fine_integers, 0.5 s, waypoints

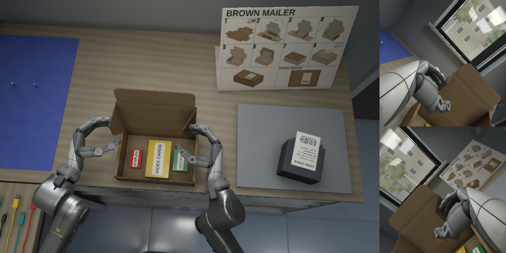R 631 -95 1055, 52 85 -14, 85 -52 0, 50, tips 13 18 134, 25 84 136, 6 84 135, -11 84 131. L 636 121 1054, 48 -87 -14, -88 -48 0, 50, tips 13 -18 134, 25 -83 135, 6 -84 135, -11 -84 131. Base. Camera 378 -117 1882, 33 2 -94, 6 -100 0
63142,-9464,105473,-17274,-9667,-15043,4997,1316,1769,13420,2500,8356,13570,633,8416,13542,-1092,8373,13148,63640,12066,105448,16975,-10012,14717,4967,1318,-1774,13412,2523,-8314,13528,645,-8407,13526,-1122,-8437,13122,0,0,0

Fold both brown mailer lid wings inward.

62115,-14706,104763,-16244,-10958,-13868,4953,1347,1747,13404,2551,8208,13568,637,8399,13540,-1088,8380,13144,62188,15981,104799,15294,-11776,13079,4888,1340,-1825,13417,2505,-8245,13522,648,-8424,13522,-1118,-8457,13125,-12,-8,-3
